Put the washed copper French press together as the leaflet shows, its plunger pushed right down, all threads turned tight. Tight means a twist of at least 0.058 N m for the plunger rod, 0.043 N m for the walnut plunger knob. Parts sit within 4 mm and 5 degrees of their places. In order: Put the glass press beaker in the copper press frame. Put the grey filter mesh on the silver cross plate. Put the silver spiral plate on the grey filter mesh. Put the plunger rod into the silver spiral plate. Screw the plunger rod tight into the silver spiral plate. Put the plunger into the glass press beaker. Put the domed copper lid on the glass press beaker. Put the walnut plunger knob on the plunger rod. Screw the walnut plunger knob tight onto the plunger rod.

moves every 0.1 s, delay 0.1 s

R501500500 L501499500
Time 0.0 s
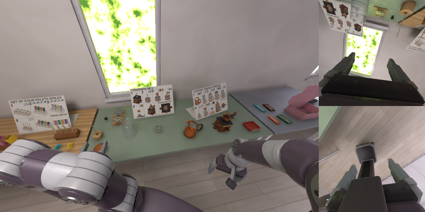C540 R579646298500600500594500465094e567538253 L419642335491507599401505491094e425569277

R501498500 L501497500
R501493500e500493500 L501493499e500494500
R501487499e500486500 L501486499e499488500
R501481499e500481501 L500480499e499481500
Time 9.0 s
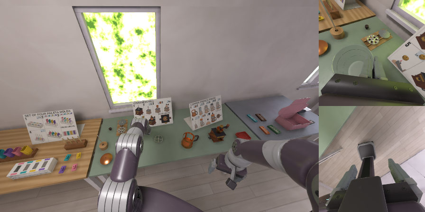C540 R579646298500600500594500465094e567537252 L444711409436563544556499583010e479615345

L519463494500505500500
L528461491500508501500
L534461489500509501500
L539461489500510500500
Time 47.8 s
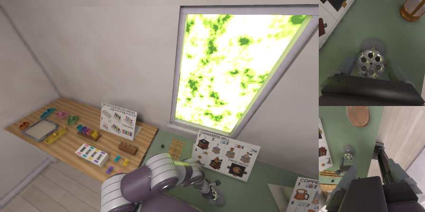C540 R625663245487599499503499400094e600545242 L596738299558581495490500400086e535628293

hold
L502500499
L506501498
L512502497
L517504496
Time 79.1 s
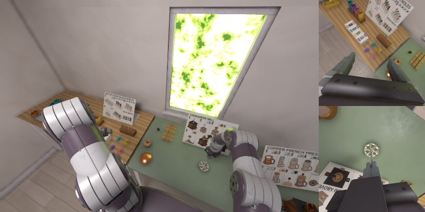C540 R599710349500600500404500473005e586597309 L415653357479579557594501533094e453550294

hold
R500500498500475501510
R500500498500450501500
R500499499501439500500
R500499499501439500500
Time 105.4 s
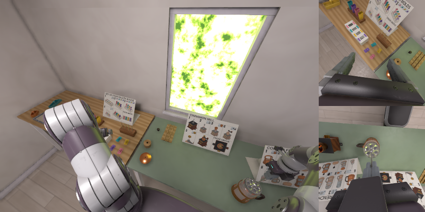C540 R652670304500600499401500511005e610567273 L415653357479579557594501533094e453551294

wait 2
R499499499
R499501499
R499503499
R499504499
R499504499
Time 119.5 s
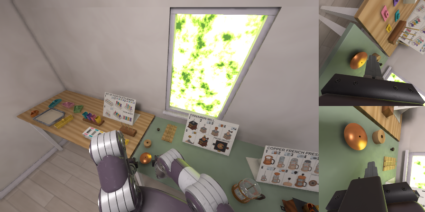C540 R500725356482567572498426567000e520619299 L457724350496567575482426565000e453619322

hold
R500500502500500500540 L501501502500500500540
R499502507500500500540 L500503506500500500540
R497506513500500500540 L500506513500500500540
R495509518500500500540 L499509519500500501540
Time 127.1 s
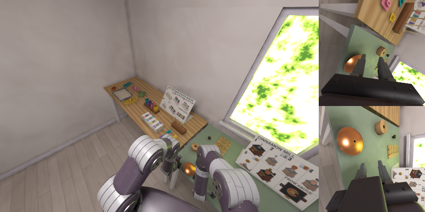C540 R582726330535566566544426551046e561621307 L547725353547567557531426560045e516618316

R512512515500500500535 L515513511500500500535
R511513516 L516514512
R510513515 L515514511
R508513513 L513514508
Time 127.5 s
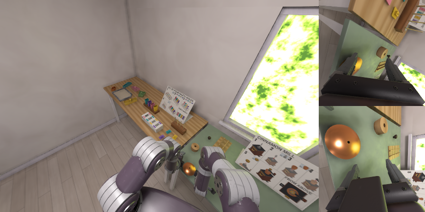C540 R586731336535566566544426551081e565624307 L553731357547567557531426560080e518623316

R504513509499500500500 L510514504
R501512506 L507513501
R498511502 L504512499
R497510501 L502510498
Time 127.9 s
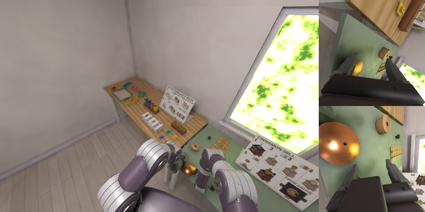C540 R588738340535567566544426551081e567630307 L557738359547567557531426560080e519632316

R497507500 L501507498
R498504500 L501504498
R498502500 L502502498
R497500501 L503500497
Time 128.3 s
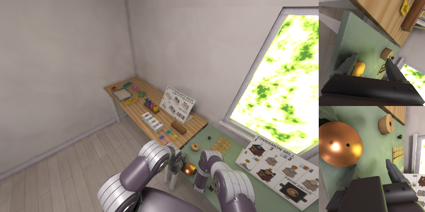C540 R587740341535567566544426551081e566632307 L558740359547567557531426560080e520634315

R496499502501500500500 L503499496
R496498503 L503499496500500499500
R495498503501500501500 L503499497
R495498504 L504499497
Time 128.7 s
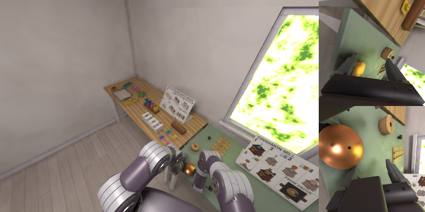C540 R587740341536567565544426551080e565633307 L559741358547566558531426560080e520634315

R495498505 L504499497499500498500
hold
hold
R497495504 L503496498
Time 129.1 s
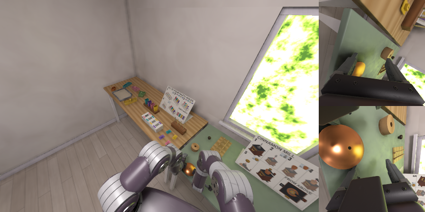C540 R586740341537567565543426552080e564633307 L559740358547567558531426560080e520634315

R498492504 L502492498
R498486503503500502500 L503486499
R498481502 L503481499
R499475501 L505476498
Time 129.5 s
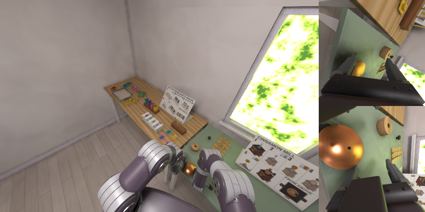C540 R587737341536566565543426551080e565630307 L559737358547567558531426560080e520632314

R501470500502501502500 L507471498499501498500
R504468499502503502500 L511468498499503498500
R507467499502504502500 L515466497499504498500
R510466497502505501500 L518466497500504498500
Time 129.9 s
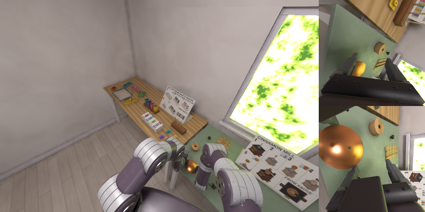C540 R589725340537566565545426550080e566619308 L561726358549567556533426559080e521621315

R512464496502505501500 L520465497500505498500
R513464495501506501500 L521465496499506498500
R513465495501506501500 L521465495499506498500
R513464495502506501500 L521464496499506498500
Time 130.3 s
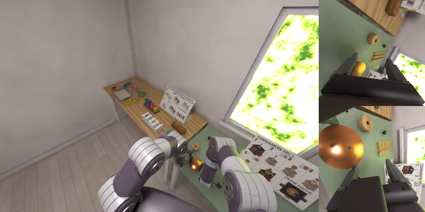C540 R594711337542567561549426547080e569606307 L568712357553566553537426556080e522608314

R513465495502506501500 L521464496499506499500
R513465496502506501500 L521464496499506499500
R513464495502506501500 L521465495499506498500
R513464495502506501500 L521465495499506498500
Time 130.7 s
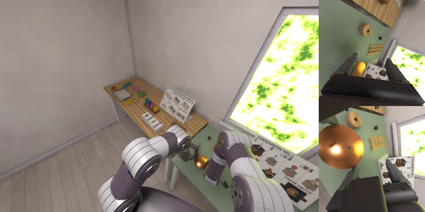C540 R601695334548566558553426542080e573588303 L577696356558566547542426553080e522594311

R513465495502506501500 L521465495499506499500
R513465495502506501500 L521465495499506499500
R512466496501506500500 L520466495499505498500
R510469496501506500500 L517469495499505498500
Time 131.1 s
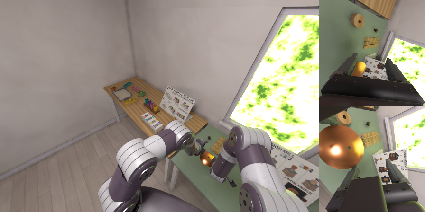C540 R608681332552566553556426537080e575574296 L585682356561566543546426549080e521584308

R508474497502505501500 L514474495498504499500
R505481499502503501500 L510482496498503499500
R503487501502502501500 L507488497
R501493501 L504494497499501498500
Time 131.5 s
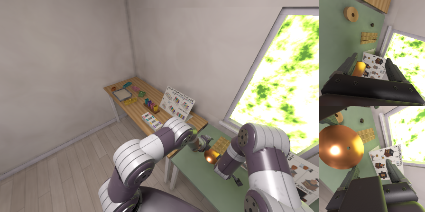C540 R611674330555566551558426534080e576567292 L590674355563567540548426547080e521579307

hold
L501498497
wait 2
B500500499
B501499497
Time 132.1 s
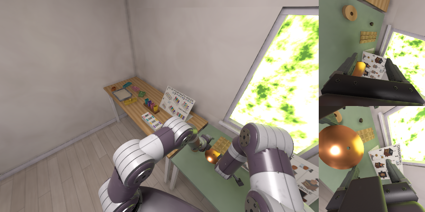C540 R611673330555566551558426534080e576566291 L590674355564566539548426547080e521579307

B502498494
R498498502 B503497491
B504496488
B505495486
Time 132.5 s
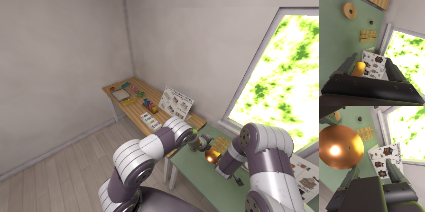C540 R611673330555566551558426534080e577566291 L590674355564566539548426547080e522579307

B505495485
B505495484
B505495483
B505495483
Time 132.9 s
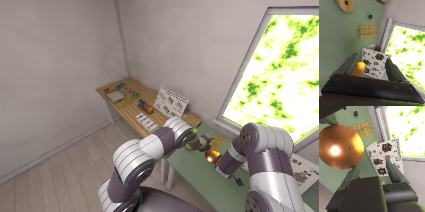C540 R611673330555566551558426534080e576566291 L590674355564566539548426547080e521579307

B505495483
B505494484
B505495485
B505496486
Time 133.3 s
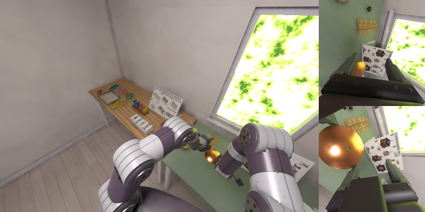C540 R611673330555566551558426534080e577566291 L590674355564566539548426547080e521579307

B504496488
L499498497499500499500 B503497490
L500498497 B502498493
B502499496
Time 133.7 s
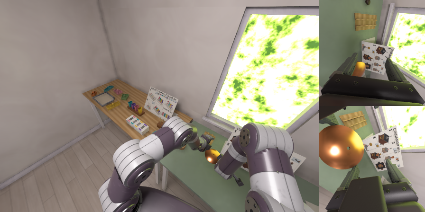C540 R611673330555566551558426534080e575566291 L590674355564566539548426547080e520579307

hold
B500499498
B501498496
B502498493
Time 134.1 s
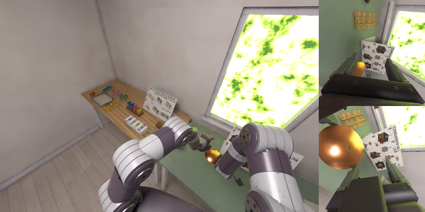C540 R611673330555566551558426534080e576566291 L590674355564566539548426547080e521579307

B503497491
B504496488
B504496486
L501499497 B505496485
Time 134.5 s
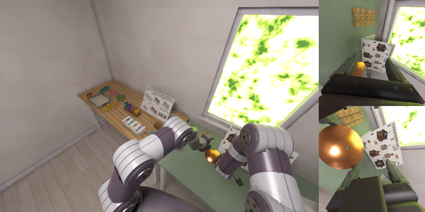C540 R611673330555566551558426534080e576566291 L590674355564566539548426547080e521579307

B505495484
B506494483
B505494483
B505495483
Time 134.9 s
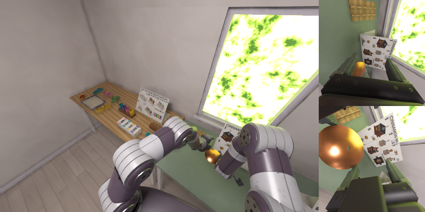C540 R611673330555566551558426534080e576566291 L590674355564566539548426547080e521579307

B505495484
B505495485
B505495486
B504496488
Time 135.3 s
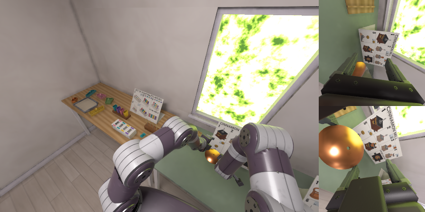C540 R611673330555566551558426534080e576566291 L590674355564566539548426547080e521579307

B503497491
B502498493
hold
B500500498
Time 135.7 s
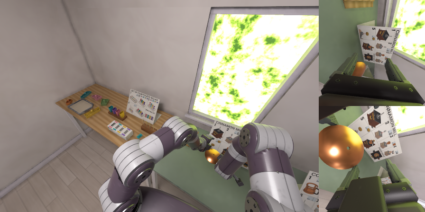C540 R611673330555566551558426534080e575566291 L590674355564566539548426547080e520579307

B501499498
B502499496
B502498493
B503497490
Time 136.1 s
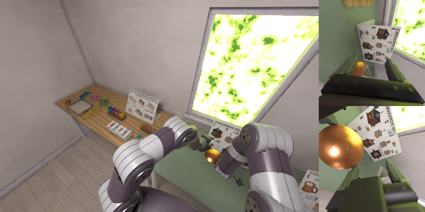C540 R611673330555566551558426534080e576566291 L590674355564566539548426547080e521579308

B504496488
B504496487
B505495485
B505494484
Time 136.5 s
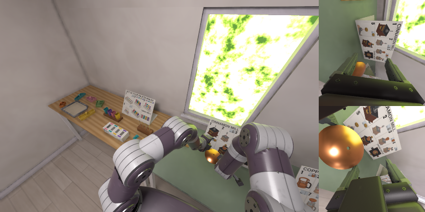C540 R611673330555566551558426534080e576566291 L590674355564566539548426547080e521579307

B505494483
B505495483
B506495482
B506495483
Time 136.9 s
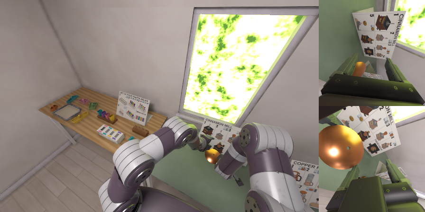C540 R611673330555566551558426534080e576566291 L590674355564566539548426547080e521579308

B505495485
B504496487
B503496489
B503497491
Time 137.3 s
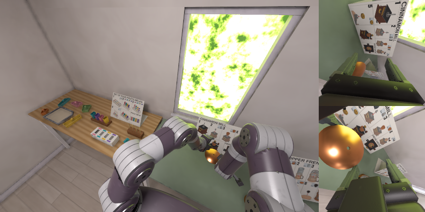C540 R611673330555566551558426534080e576566291 L590674355564566539548426547080e520579307

B502498494
B501499497
B500499498
B501499497
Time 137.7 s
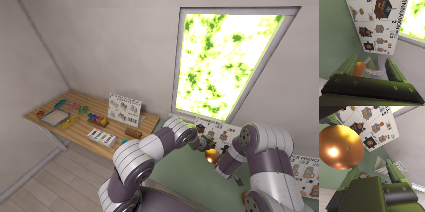C540 R611673330555566551558426534080e576566291 L590674355564566539548426547080e520579307

B502499495
B503498493
B503497490
B504496488
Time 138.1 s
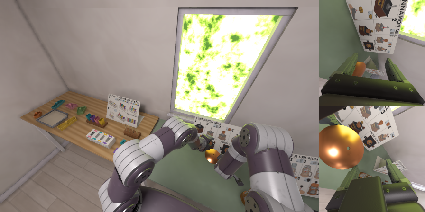C540 R611673330555566551558426534080e577566291 L590674355564566539548426547080e522579307

B504495486
B505495485
B505495484
B506495483
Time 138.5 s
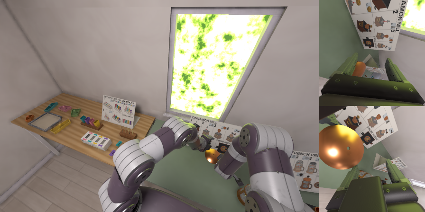C540 R611673330555566551558426534080e576566291 L590674355564566539548426547080e521579308

B505494482
B505495483
B505495484
B505495486
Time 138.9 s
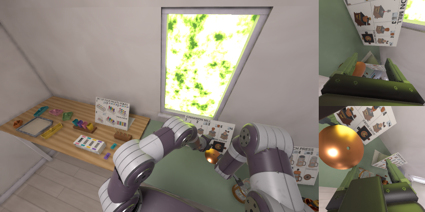C540 R611673330555566551558426534080e576566291 L590674355564566539548426547080e521579307

B504496487
B503497489
B503497492
B502498495
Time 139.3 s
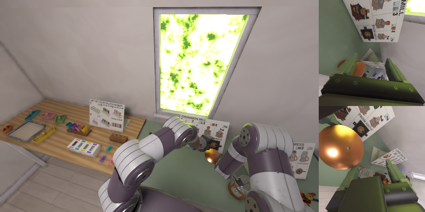C540 R611673330555566551558426534080e575566291 L590674355564566539548426547080e520579307

B501499497
B500500498
B501499497
B502498495
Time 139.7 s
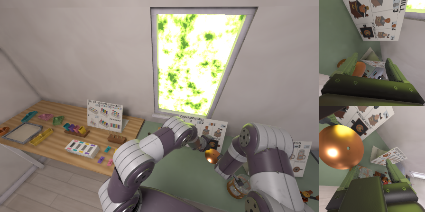C540 R611673330555566551558426534080e576566291 L590674355564566539548426547080e521579307

B503497492
B503497489
B504496487
B505495486
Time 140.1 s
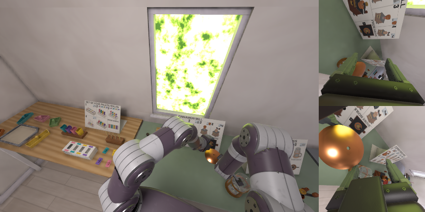C540 R611673330555566551558426534080e576566291 L590674355564566539548426547080e521579307

B505495484
B505495483
B505495483
B506495483
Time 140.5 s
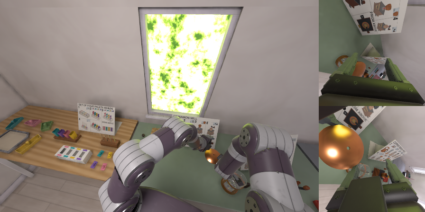C540 R611673330555566551558426534080e576566291 L590674355564566539548426547080e521579307

B506494483
B505495484
B504495486
B504496488
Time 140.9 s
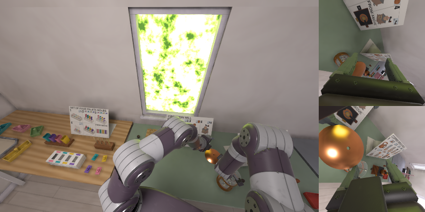C540 R611673330555566551558426534080e576566291 L590674355564566539548426547080e521579307

B503497490
B502498492
B502498495
hold
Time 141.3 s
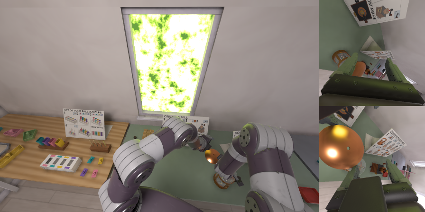C540 R611673330555566551558426534080e576566291 L590674355564566539548426547080e521579307

B501500499
B501499497
B502498494
B502497491
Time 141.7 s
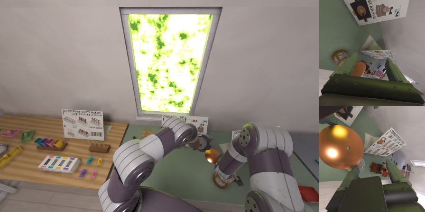C540 R611673330555566551558426534080e576566291 L590674355564566539548426547080e521579307

B503497489
B504496487
B505495485
B505495484
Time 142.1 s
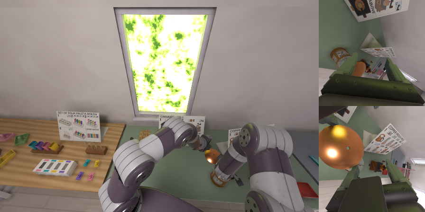C540 R611673330555566551558426534080e577566291 L590674355564566539548426547080e522579308

B506495483
B506494483
B505494483
B505495483
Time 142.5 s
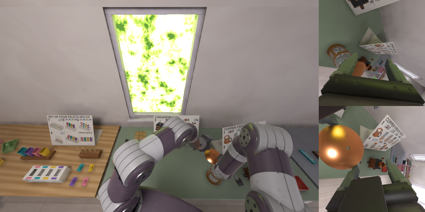C540 R611673330555566551558426534080e577566291 L590674355564566539548426547080e522579307

B505495484
B505495486
B504496488
B503497490
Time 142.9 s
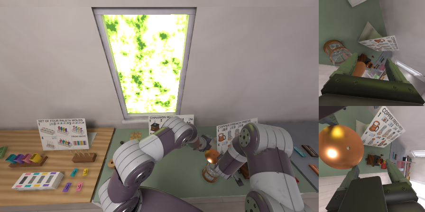C540 R611673330555566551558426534080e576566291 L590674355564566539548426547080e521579307

B502498493
B501499496
B501499498
B501499497
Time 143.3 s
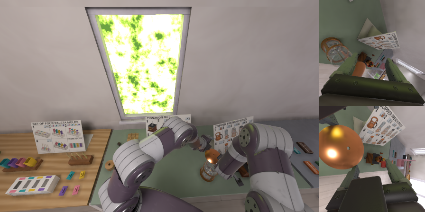C540 R611673330555566551558426534080e576566291 L590674355564566539548426547080e520579307

B502498493
B503497489
B504496486
B505495486
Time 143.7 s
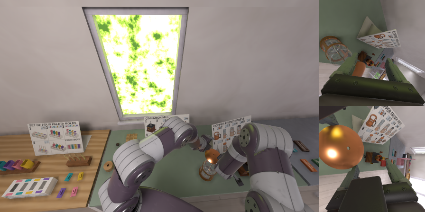C540 R611673330555566551558426534080e577566291 L590674355564566539548426547080e522579307

B505495487
B503497490
B501499494
hold
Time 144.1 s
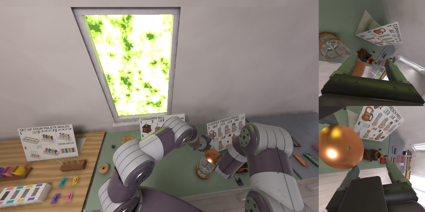C540 R611673330555567551558426534080e575566291 L590674355564567539548426547080e520579307

hold
hold
hold
hold
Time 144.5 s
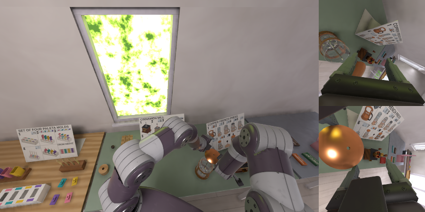C540 R611673330555566551558426534080e576566291 L590674355564566539548426547080e521579307

hold
hold
hold
R497501502 L501501496
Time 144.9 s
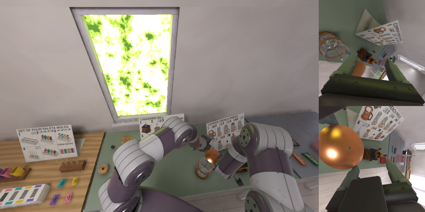C540 R611673330555566551558426534080e576566291 L590674355564566539548426547080e520579307

R497505502 L503505495
R497511502 L504511495
R498515501 L504516494
R498517501 L503518493
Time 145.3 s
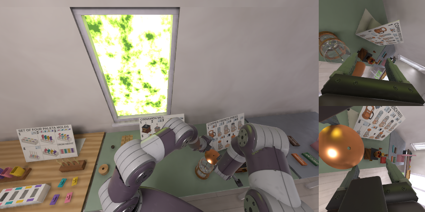C540 R611677329555567550558426534080e577571294 L591677355563567539549426546080e522583308

R498516500502501501500 L503517493
R498511501 L503513493
R497506502 L502508494499501498500
R497502503
